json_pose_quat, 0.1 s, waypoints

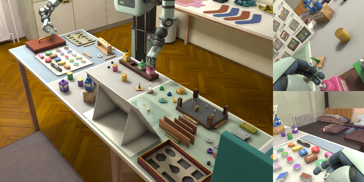R 436 -432 117, -15 80 -58, 98 17 -2, 14, tips 12 21 104, 13 58 106, 5 37 62, -9 34 55. L 411 386 88, 0 0 -100, -100 -4 0, 35, tips 13 -15 104, 20 -63 105, 5 -63 106, -8 -34 55. Base. Camera 1749 1196 942, -69 -47 -56, -57 82 0
{"right": {"position": [0.436, -0.432, 0.117], "rotation": [0.355, -0.576, -0.678, -0.287], "gripper": 0.014, "thumb": [0.012, 0.021, 0.104], "index": [0.013, 0.058, 0.106], "middle": [0.005, 0.037, 0.062], "ring": [-0.009, 0.034, 0.055]}, "left": {"position": [0.411, 0.386, 0.088], "rotation": [0.001, 0.722, -0.692, -0.001], "gripper": 0.035, "thumb": [0.013, -0.015, 0.104], "index": [0.020, -0.063, 0.105], "middle": [0.005, -0.063, 0.106], "ring": [-0.008, -0.034, 0.055]}, "base": [0.000, 0.000, 0.000]}

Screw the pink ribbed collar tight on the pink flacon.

{"right": {"position": [0.435, -0.431, 0.116], "rotation": [0.357, -0.576, -0.678, -0.286], "index": [0.012, 0.058, 0.105]}, "left": {"position": [0.412, 0.386, 0.089], "rotation": [-0.003, 0.830, -0.558, -0.001], "thumb": [0.012, -0.014, 0.105], "index": [0.020, -0.063, 0.106], "middle": [0.005, -0.063, 0.105]}, "base": [0.000, -0.001, 0.001]}
